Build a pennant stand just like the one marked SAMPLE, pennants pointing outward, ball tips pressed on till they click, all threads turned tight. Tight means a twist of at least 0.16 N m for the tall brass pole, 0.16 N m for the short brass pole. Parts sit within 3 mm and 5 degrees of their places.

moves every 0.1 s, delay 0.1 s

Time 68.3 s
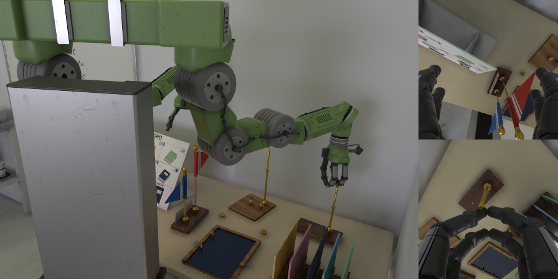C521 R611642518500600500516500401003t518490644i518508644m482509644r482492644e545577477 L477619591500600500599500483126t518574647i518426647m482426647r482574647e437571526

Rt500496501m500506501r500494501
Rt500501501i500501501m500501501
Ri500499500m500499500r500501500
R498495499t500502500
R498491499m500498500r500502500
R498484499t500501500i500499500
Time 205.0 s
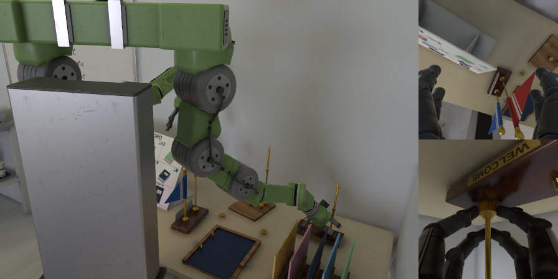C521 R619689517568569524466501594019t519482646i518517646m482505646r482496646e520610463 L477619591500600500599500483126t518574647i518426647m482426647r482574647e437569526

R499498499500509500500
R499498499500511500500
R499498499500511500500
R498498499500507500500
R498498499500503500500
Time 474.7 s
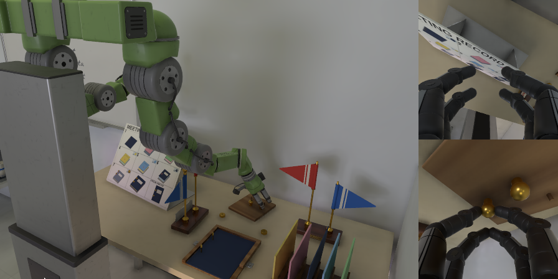C521 R562691563549586512475500597015t519485646i518516646m482506646r482496646e489609497 L439618614500600500599500483034t518525647i518475646m482475646r482525646e401575549

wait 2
R499497499
R500494499
R500485500500501500500
R501475502500503500500
R505462506502508498500
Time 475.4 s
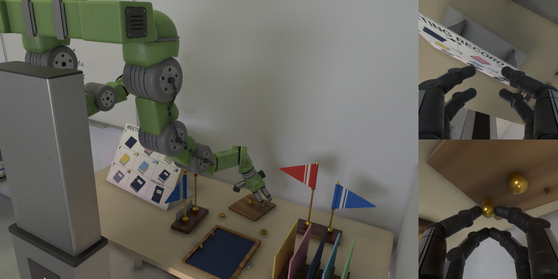C521 R562687563549586512476500597015t519485646i518516646m482506646r482496647e488609496 L439619614500600500599500483034t518525647i518475646m482475646r482525646e401575549

R510454509502514496500
R515448511503519495500
R520444511504522494500
R525444507504522494500
R528445502504521494500
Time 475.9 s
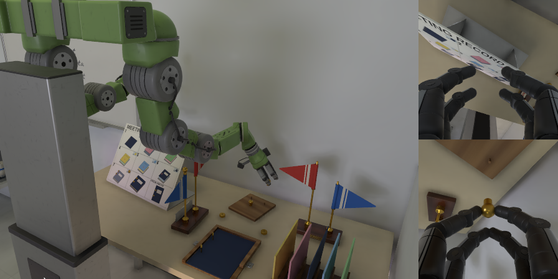C521 R570662568557582502505495600015t519485646i518516646m482506646r482496647e490602502 L439619614500600500599500483034t518525647i518475646m482475646r482525646e401575549

R531446495503518495500
R532447489503516496500
R533449483502513497500
R533452478502511498500
R533453474502509499500
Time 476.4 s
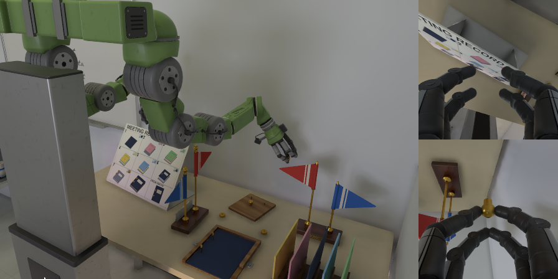C521 R587635564562578489532488594015t519485646i518516646m482506646r482496647e499590510 L439618614500600500599500483034t518525647i518475646m482475646r482525646e401575549

R532456469501507500500
R531462464500504501500
R531469459500501502500
R529481454499497504500
R528492450498494505500
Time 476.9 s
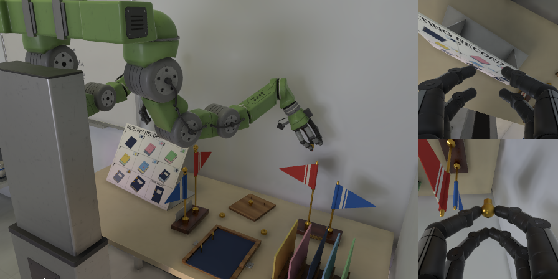C521 R604616547559579485540487591015t519485646i518516646m482506646r482496647e509582506 L439619614500600500599500483034t518525647i518475646m482475646r482525646e401575549

R526508449496490506500
R525520451496487507500
R521526458496486507500
R517525467497488506500
R511520477497491504500
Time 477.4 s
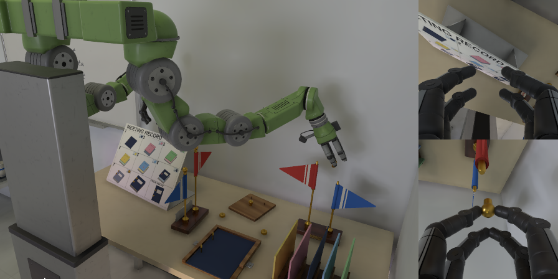C521 R618624524552585491521497598015t519485646i518516646m482506646r482496647e518583494 L440618614500600500599500483034t518525647i518475646m482475646r482525646e401575549

R506512486498494502500
R502505494499497501500
hold
hold
hold
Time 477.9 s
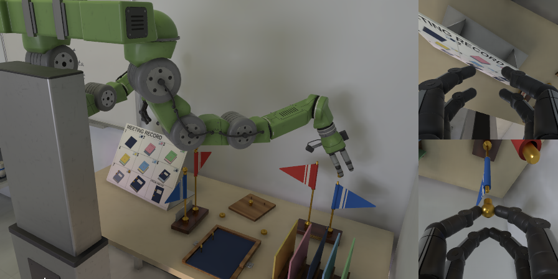C521 R621629519549587493514500599015t519485646i518516646m482506646r482496647e521584491 L440618614500600500599500483034t518525647i518475646m482475646r482525646e401575549

hold
hold
R498498499
R497498499
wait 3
R498501500
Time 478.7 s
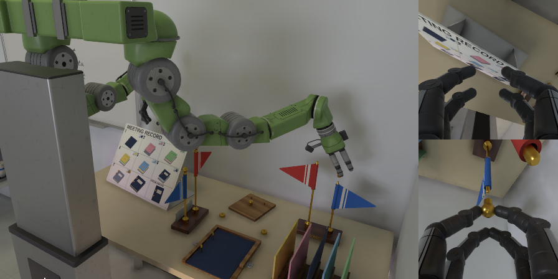C521 R621629519549587493514500599015t519485646i518516646m482506646r482496647e520584490 L440618614500600500599500483034t518525647i518475646m482475646r482525646e401575549

R498504500
R497505500
R497505500
hold
hold
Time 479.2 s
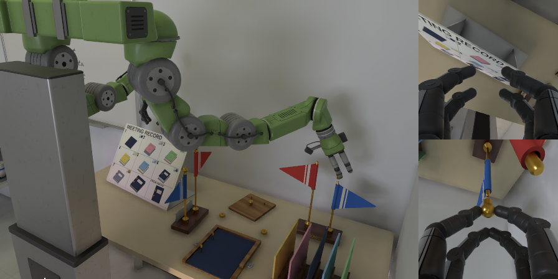C521 R621631519549587492514500599015t519485646i518516646m482506646r482496647e520585490 L440618614500600500599500483034t518525647i518475646m482475646r482525646e401575549

hold
hold
R499500499
R499502499
R498504499
R498504499
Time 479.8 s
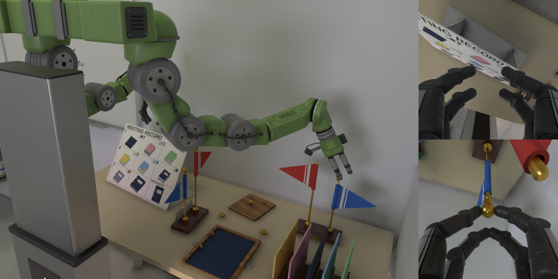C521 R621632519549587492514500599015t519485646i518516646m482506646r482496647e520585490 L440618614500600500599500483034t518525647i518475646m482475646r482525646e401575549

R498505500
R498504500
R498504500
R498504499
R498503499
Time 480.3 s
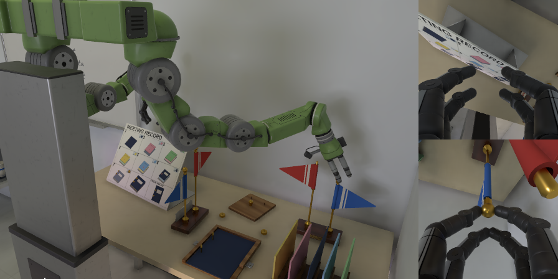C521 R621635519549587492514500599015t519485646i518516646m482506646r482496647e520586490 L440618614500600500599500483034t518525647i518475646m482475646r482525646e401575549

hold
hold
Rt500508497i500488496m500487494r500513494
Rt501500500i500499500m500499500r500501500
Rt500499500i500501500m500501500r500499500
Rt500499500i500501500m500501500r500499500
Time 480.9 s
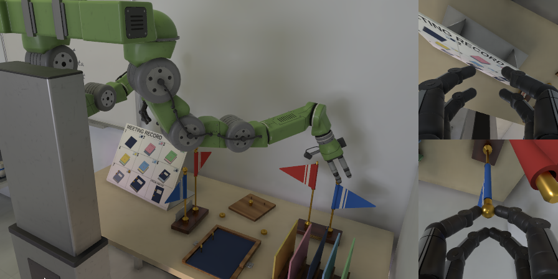C521 R620635519550587493514500599016t519484646i518516646m482507647r482495647e520586490 L440618614500600500599500483034t518525647i518475646m482475646r482525646e401575549

Rt500498499i500502499m500502499r500498499
Rt500497499i500502499m500502499r500498499
Rt500492500i500507500m500511499r500490499
Rt500494501i500506501m500513500r500485500
Rt500497501i500504501
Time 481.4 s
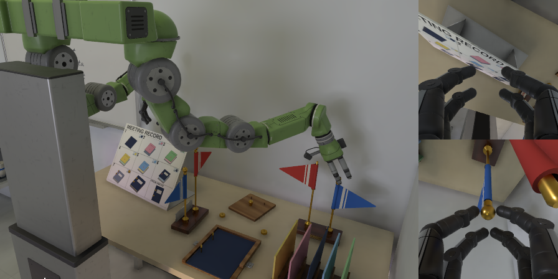C521 R620636519549587492514500599024t519479645i518520645m482511646r482491646e520587490 L440618614500600500599500483034t518525647i518475646m482475646r482525646e401575549

Rt500501501i500500501
Rt500502500i500498500
R499498500i500498500
R499494500
R498488500
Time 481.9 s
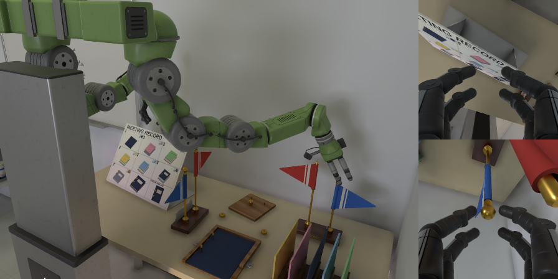C521 R621636519549587492514500599029t519478646i518522646m482522647r482478647e520586490 L440618614500600500599500483034t518525647i518475646m482475646r482525646e401575549

R498485500
R497487500
R498490500
hold
hold
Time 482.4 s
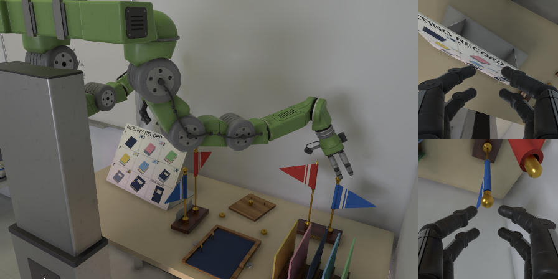C521 R620630519550587493514500599028t519478646i518522646m482522647r482478647e520585490 L440618614500600500599500483034t518525647i518475646m482475646r482525646e401575549

hold
R497494499
R495487500500499500500
R490473505500497501500
R484462511499494501500
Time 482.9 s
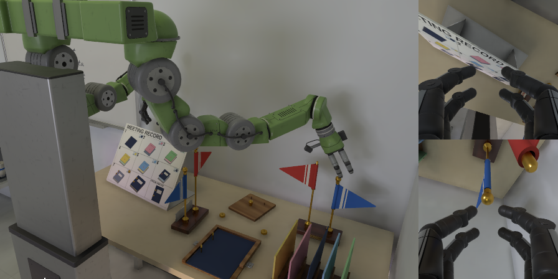C521 R620628519549587493514500599028t519478646i518522646m482522647r482478647e519584490 L440618614500600500599500483034t518525647i518475646m482475646r482525646e401575549

R478456521497486503500
R471460530495478505500
R461471531495472505500
R451487528496470505500
R444503523497470504500
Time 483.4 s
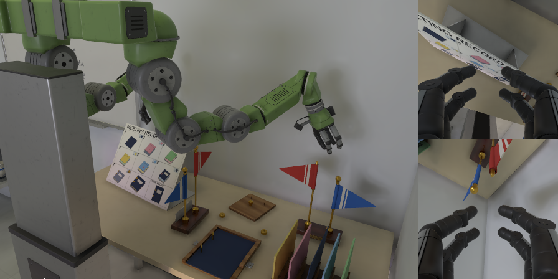C521 R607610530546589502485506599028t519478646i518522646m482522647r482478647e515580493 L440618614500600500599500483034t518525647i518475646m482475646r482525646e401575549

R441513520498472503500
R441521521499474503500
R444523524500475502500
R448526529500475502500
R451529533501476502500
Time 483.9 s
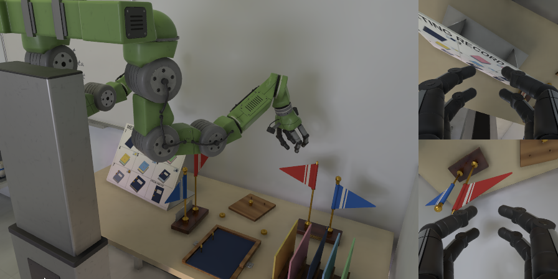C521 R578617541538590519440508580028t519478646i518522646m482522647r482478647e497591487 L439618613500600500599500483034t518525647i518475646m482475646r482525646e401575549

R456534534502476502500
R462541531503476502500
R469549526504477502500
R475554520505479501500
R480559514505481501500
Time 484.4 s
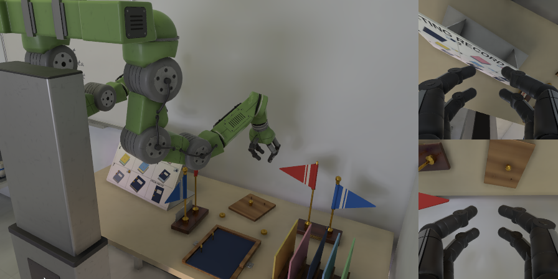C521 R556636557524590535413504549028t519478646i518522646m482522647r482478647e487600484 L439619614500600500599500483034t518525647i518475646m482475646r482525646e401575550

R484562510505482501500
R488562506505484500500
R491559502504486500500
R493545500503489500500
R495529499503493500500
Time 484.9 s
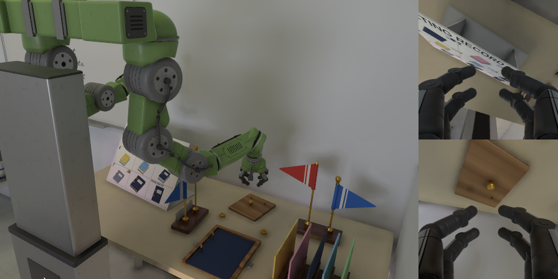C521 R548667563510588547402500521028t519478646i518522646m482522647r482478647e485609482 L439618614500600500599500483034t518525647i518475646m482475646r482525646e401576550

R497514499502497499500
R499504499501499499500
hold
hold
hold
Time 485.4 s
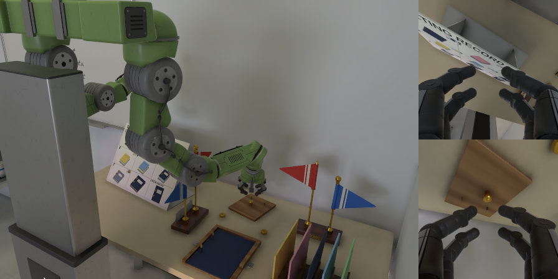C521 R547675563507587550401500514028t519478646i518522646m482522647r482478647e485611481 L439618614500600500599500483034t518525647i518475646m482475646r482525646e401575549

hold
hold
R500500499
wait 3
R500506504t500497500i500503500m500503500r500497500
R501513509
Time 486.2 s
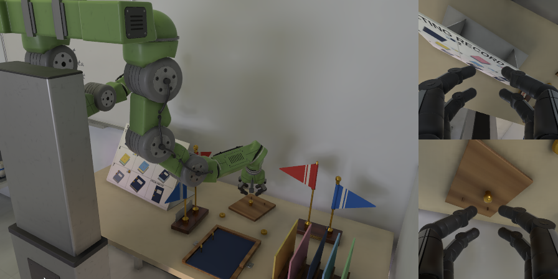C521 R548675563507587550401500514028t519478646i518522646m482522647r482478647e485611481 L439618614500600500599500483034t518525647i518475646m482475646r482525646e401575550

R502523515r500497500
R502528518
R502527516
R501521512
R500514507
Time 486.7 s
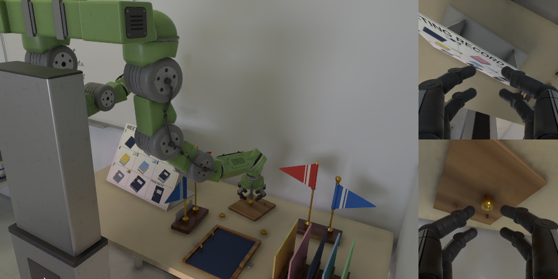C521 R549687570507587549401500514034t519475646i518525646m482525647r482475647e490611488 L440619614500600500599500483034t518525647i518475646m482475646r482525646e401576550

R500508504
hold
hold
hold
hold
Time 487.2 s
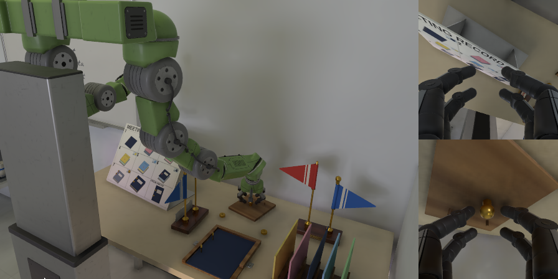C521 R549691572507587550401500514034t519475646i518525646m482525647r482475647e492610491 L439618614500600500599500483034t518525647i518475646m482475646r482525646e401575549

Rt500502500i500498500m500497500r500503500
R499498498t500504500i500495500m500495500r500505500
Rr500505500
Rt500504500i500495500m500495500r500505500
Rt500504500i500495500m500495500r500505500
Rt500504500i500495500m500495500r500505500
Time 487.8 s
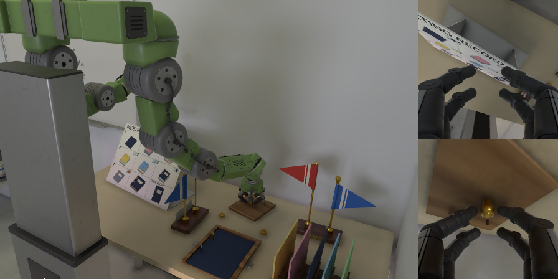C521 R549691572507587550401500514024t519480646i518519646m482520647r482481647e492611490 L439618614500600500599500483034t518525647i518475646m482475646r482525646e401575549

Rt500504501i500495500m500495500r500505500
Rt500501501i500495500m500495500r500506500
Rt500499500i500501500m500495500r500506500
Ri500501500m500495500r500506500
Rm500495500r500506500
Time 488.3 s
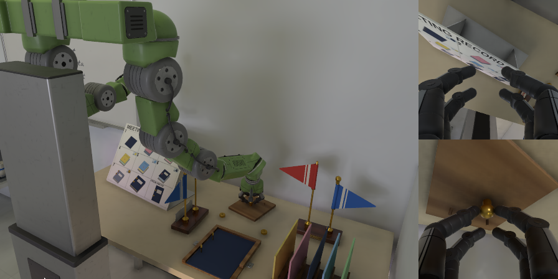C521 R549691572507587550401500514020t519481647i518517647m482512647r482489647e492611490 L439618614500600500599500483034t518525647i518475646m482475646r482525646e401575549

Rm500495500r500506500
R500499500m500495500r500505500
Rt500501500i500497499m500498499r500502499
Rt500508498i500488496m500490495r500511495
R499499499t500502500i500497500m500497500r500502499
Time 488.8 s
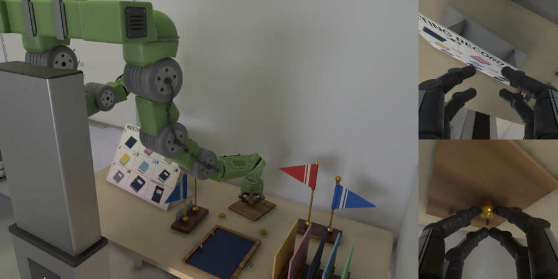C521 R549691572507587550401500514019t519481647i518516647m482508647r482494647e492610490 L439618614500600500599500483034t518525647i518475646m482475646r482525646e401575549

Rt500504499i500495499m500494498r500506498
Rt500510496i500486494m500485493r500515492
Rt500516493i500477489m500477487r500524487
Rt500516493i500476488m500476486r500525485
Rt500516493
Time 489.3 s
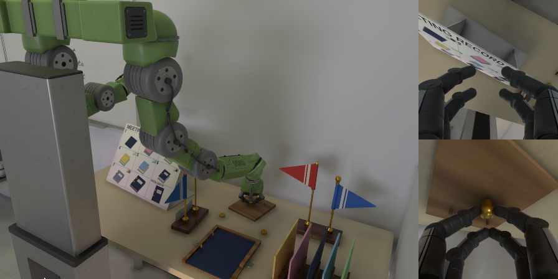C521 R549691572507587550401500514015t519484646i518514646m482506646r482496646e492611490 L439618614500600500599500483034t518525647i518475646m482475646r482525646e401575549

Ri500476489
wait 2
R499497499
R499493499
R500483499
R502472499
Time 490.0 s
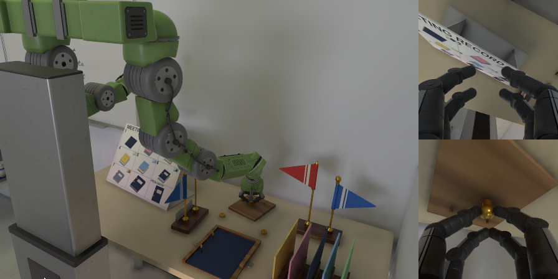C521 R549689572507587550401500514014t519484646i518514646m482506646r482496646e492611490 L439618614500600500599500483034t518525647i518475646m482475646r482525646e401575549

R506458498
R509448496
R513441494499500500500
R516438493
R518438491
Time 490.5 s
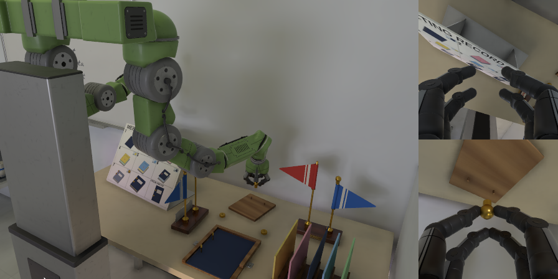C521 R553665571508587549401501514014t519484646i518514646m482506646r482496646e491607488 L439618614500600500599500483034t518525647i518475646m482475646r482525646e401575549

R518437489
R518438486
R519438484
R519439481500500500500
R520440478
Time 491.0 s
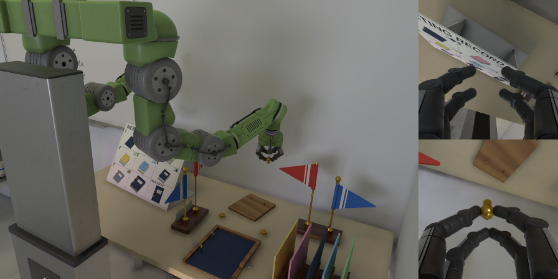C521 R563633564508587549401501514014t519484646i518514646m482506646r482496646e497598488 L439618614500600500599500483034t518525647i518475646m482475646r482525646e401575550

R522444474
R525447471
R531456468
R536467467
R541485465
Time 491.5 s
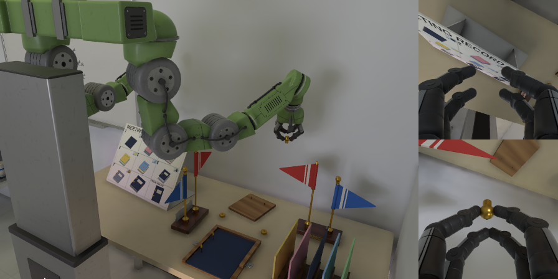C521 R577608551508587549401501514014t519484646i518514646m482506646r482496646e508585487 L439618614500600500599500483034t518525647i518475646m482475646r482525646e401575549

R542501464
R539514465
R532519470500500500500
R521517478
R511511485
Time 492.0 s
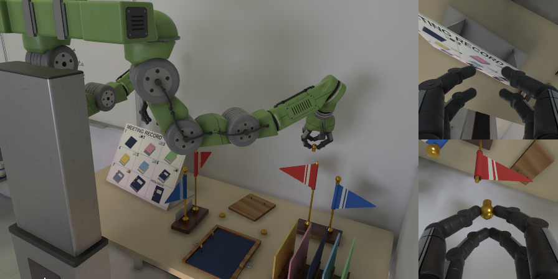C521 R598611535506587549401499514014t519484646i518514646m482506646r482496646e522578482 L440618614500600500599500483034t518525647i518475646m482475646r482525646e401576549

R504505493
R500501498
hold
hold
hold
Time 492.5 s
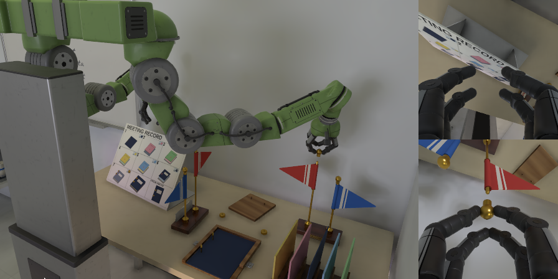C521 R600614532507587549401500514014t519484646i518514646m482506646r482496646e524579481 L439618614500600500599500483034t518525647i518475646m482475646r482525646e401576549

hold
hold
R497498499
hold
hold
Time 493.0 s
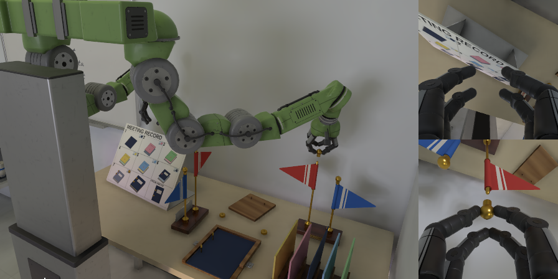C521 R600614532507587549401500514014t519484646i518514646m482506646r482496646e523579481 L440618614500600500599500483034t518525647i518475646m482475646r482525646e401575549

hold
hold
R499502501
R498505501
R498506501
R498506501
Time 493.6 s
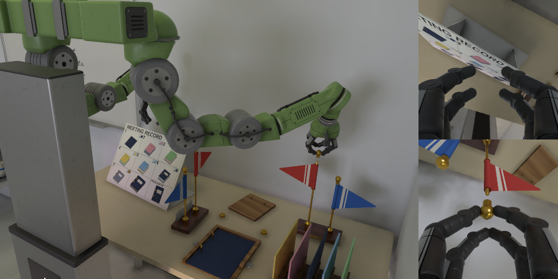C521 R600615533507587549401500514014t519484646i518514646m482506646r482496646e523579481 L440618614500600500599500483034t518525647i518475646m482475646r482525646e401575549

hold
hold
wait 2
R498499499
R499501499
R499504499
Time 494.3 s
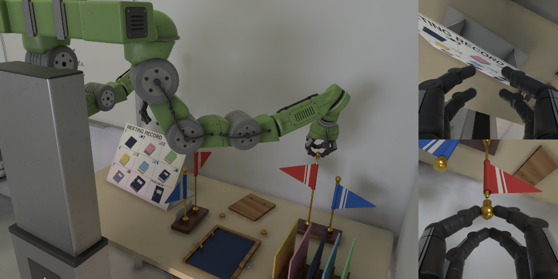C521 R600617533507587549401500514014t519484646i518514646m482506646r482496646e523580481 L440618614500600500599500483034t518525647i518475646m482475646r482525646e401575549

R498505499
R498505499
R498504500
R498504500
R498504500
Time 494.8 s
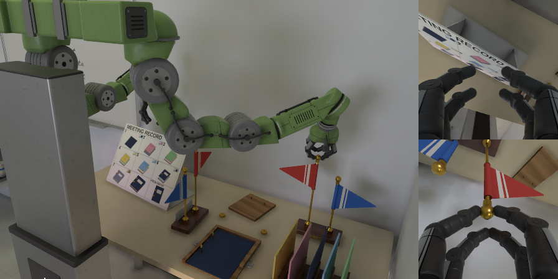C521 R600620533507587549401500514014t519484646i518514646m482506646r482496646e523581481 L440618614500600500599500483034t518525647i518475646m482475646r482525646e401575549

R498504500
hold
hold
R499501500t499512495i501482492m500481490r500519490
Rt500504498i500494498m500493497r500507497
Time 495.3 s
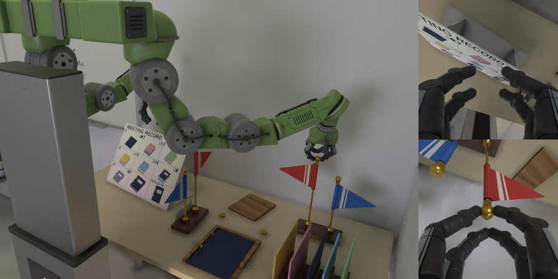C521 R600621533507587549401500514014t519484646i518514646m482506646r482496646e523582481 L439618614500600500599500483034t518525647i518475646m482475646r482525646e401575550

Rt500499500i500501500m500501500r500499500
Ri500501500m500501500r500499500
Rt500498500i500501500m500502500r500498500
Rt500497500i500502500m500502500
Rt500494500i500505500m500507500r500493500
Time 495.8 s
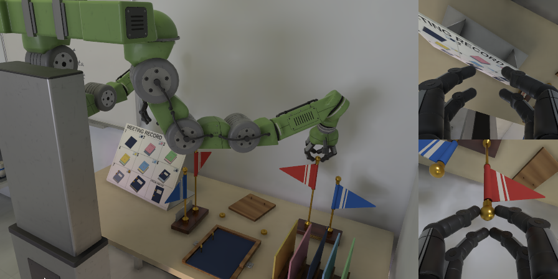C521 R600622533507587549401500514019t519482646i518516646m482509647r482493647e523582481 L440618614500600500599500483034t518525647i518475646m482475646r482525646e401575550

Rt500494501i500506500m500513500r500487500
Rt500497501i500504500r500486500
Rt500500501
Rt500502500
hold
